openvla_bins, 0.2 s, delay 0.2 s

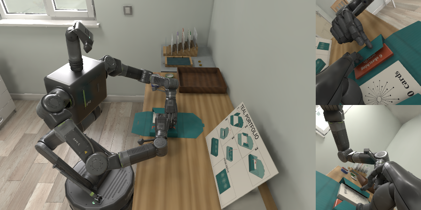R 7 96 1245, 3 -2 100, 3 -100 -2, 40, tips 16 9 124, 15 84 125, 6 44 75, -10 40 66, -21 39 60. L 60 91 1335, -1 80 60, 4 -60 80, 96, tips 14 36 106, 21 -130 107, 4 -130 108, -12 -131 104, -30 -124 85. Base. Camera 907, 1 -80 -61

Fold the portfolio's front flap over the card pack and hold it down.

128 128 128 128 128 128 107 128 128 128 128 128 128 128 128 128 128 128 128 128 128 128 128 128 128 128 128 128 255 129 128 128 128 128 128 128 128 128 128 128 128 128 128 128 128 128 128
